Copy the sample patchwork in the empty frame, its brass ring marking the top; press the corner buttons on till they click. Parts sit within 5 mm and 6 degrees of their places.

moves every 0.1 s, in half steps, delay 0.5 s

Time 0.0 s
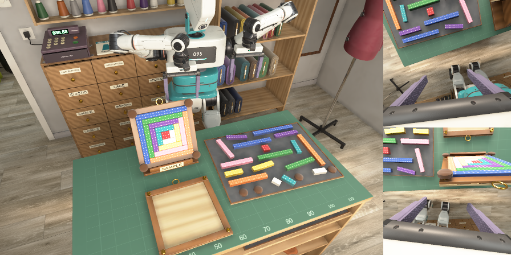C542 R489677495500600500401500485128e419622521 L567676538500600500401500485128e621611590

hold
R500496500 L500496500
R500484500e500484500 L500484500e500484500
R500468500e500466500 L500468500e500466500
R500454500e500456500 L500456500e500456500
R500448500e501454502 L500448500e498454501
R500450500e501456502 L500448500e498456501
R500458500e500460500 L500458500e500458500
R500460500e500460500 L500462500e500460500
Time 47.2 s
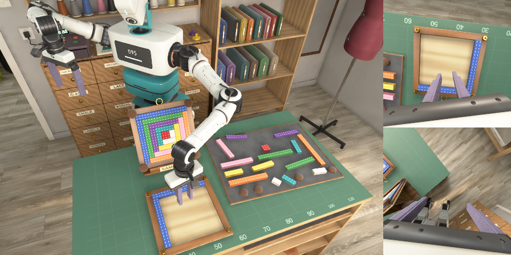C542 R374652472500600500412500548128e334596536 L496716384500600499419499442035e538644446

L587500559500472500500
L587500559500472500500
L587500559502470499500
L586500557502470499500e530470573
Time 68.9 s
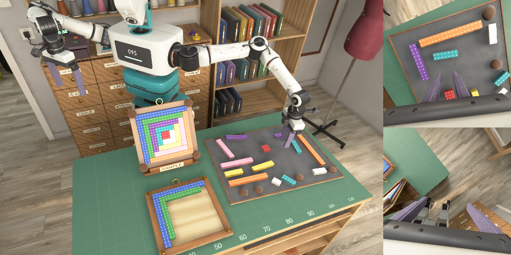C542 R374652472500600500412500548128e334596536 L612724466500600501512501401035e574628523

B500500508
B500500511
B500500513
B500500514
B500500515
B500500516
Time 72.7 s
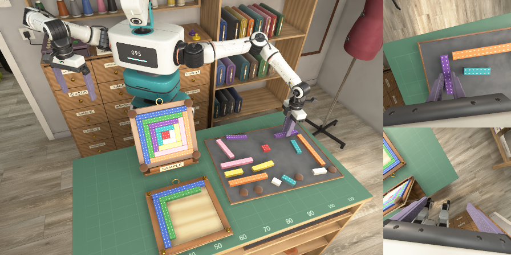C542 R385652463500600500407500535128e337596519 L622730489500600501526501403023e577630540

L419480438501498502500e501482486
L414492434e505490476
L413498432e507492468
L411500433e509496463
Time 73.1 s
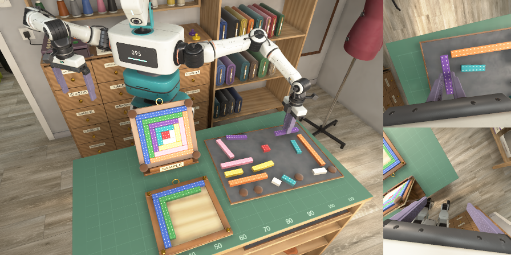C542 R385652463500600500407500535128e337596519 L620723488500600499526499403023e576626542

L412500435500498500500e509502460
L414500434e510508453
L413500432498498501500
L413500432
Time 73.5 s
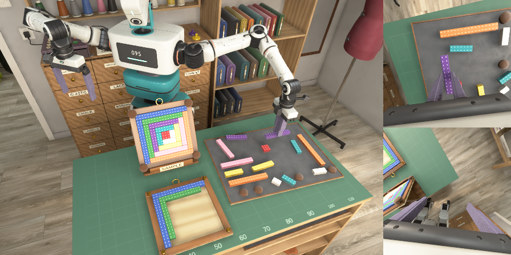C542 R385652463500600500407500536128e337596519 L603717475501600500527500404023e576622539

L412500435
L412500435501498502500
L414500434
L414500434498498501500
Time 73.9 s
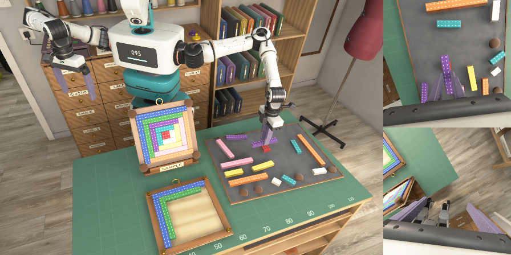C542 R385652463500600500407500535128e337595519 L584717460501600500528500404023e578622530

L414500434
L414500434
L414500434
L413500432500498500500
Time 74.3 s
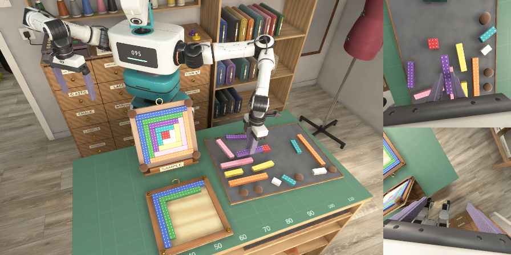C542 R385652463500600500407500535128e337596519 L564717446500600500529500404023e579625515

L411500433
L412500435
L414500434497498499500e445526416
L414500434e441518421
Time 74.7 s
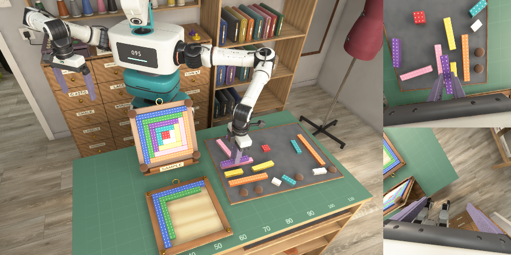C542 R385652463500600500407500535128e337596519 L545717431500600500530500405023e577632497

L413498432
L414500434
L415502436498498501500
L423506443
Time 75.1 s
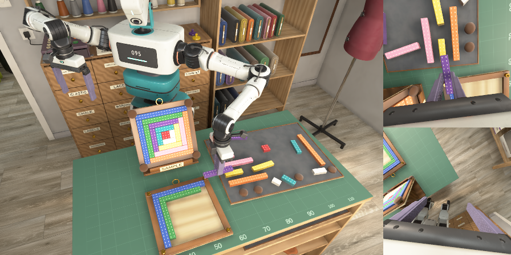C542 R385652463500600500407500535128e337596519 L526717416500600500531500405023e568640478

L434512450
L457520465
L477522481
L493514492
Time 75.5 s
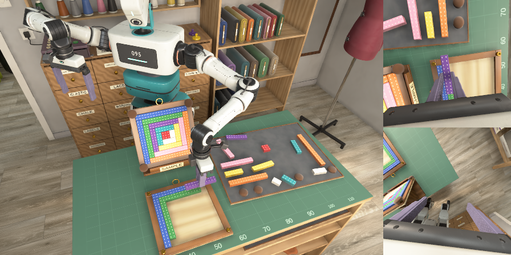C542 R385652463500600500407500536128e338596520 L507717402500600500532500405023e553645461

L499506498
hold
hold
L499508503503500501500
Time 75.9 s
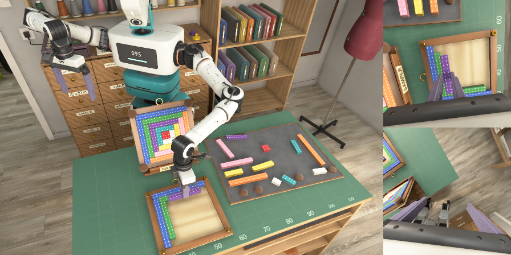C542 R385652463500600500407500535128e338596520 L493720391500600500533500406023e538647451

L496518505
L498522504502500499500
L498522501
L497518502
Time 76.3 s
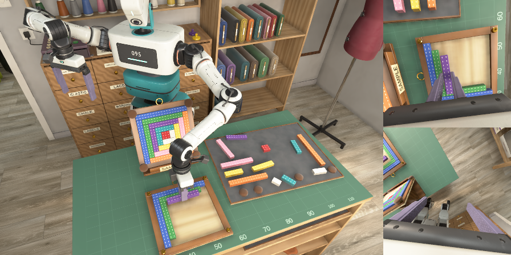C542 R385652463500600500406500535128e338596520 L492722390500600499533499406023e537648450

L495512503
L495506503
L497504502500500500510
L498502501500500500509
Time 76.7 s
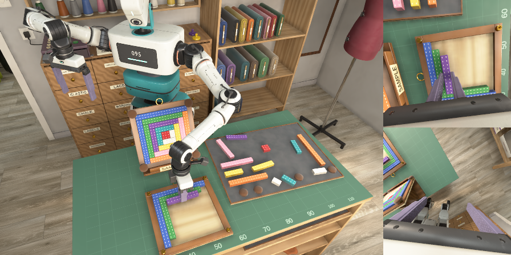C542 R385652463500600500407500535128e338596520 L491725391500600500533500406023e536650450

hold
hold
hold
hold
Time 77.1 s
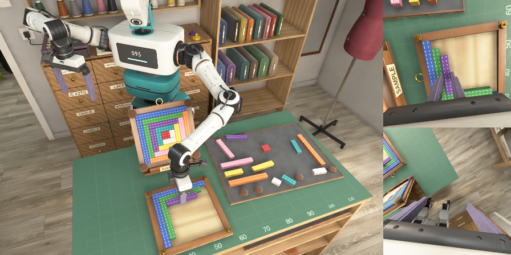C542 R385652463500600500407500535128e338596520 L490728391500600500533500406023e535651450

hold
hold
L502480503500500500503
L508460509498502501500
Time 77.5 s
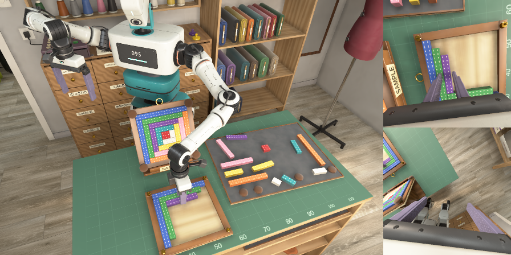C542 R385652463500600500407500535128e338596520 L490728391500600500533500406032e535651450

L525450532498504501500
L542452557501506502500
L553462573501506502500
L561476583502506499500
L564490588502508499500
L564496588503508501500
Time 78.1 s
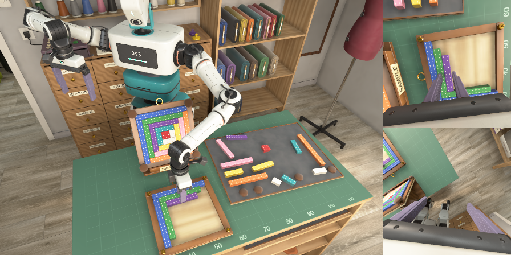C542 R385652462500600500407500535128e338596520 L491724392500600500532500405032e538649451

L565500589503508501500
L565500589502508499500
L564500588502508499500
L564500588503508501500
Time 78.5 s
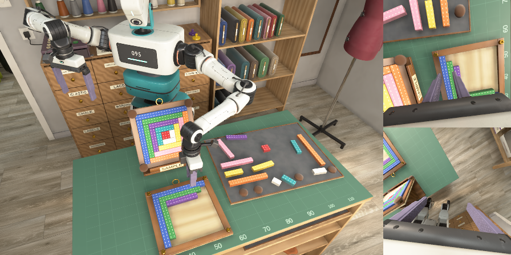C542 R385652463500600500407500535128e338596520 L502716407500600499528499404035e554645462

L564502588503510501500
L564502588502510499500
L564500588502508499500
L564500588503508501500e512458609
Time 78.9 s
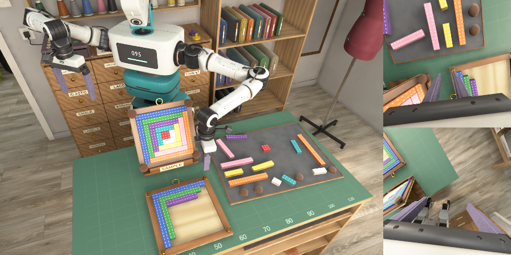C542 R385652463500600500407500535128e338596520 L516715426500600499522499403035e569640480

L564500588503508501500e502462612
L563502586500508500500e490462616
L564508588502508499500e481464612
L562514584502508499500
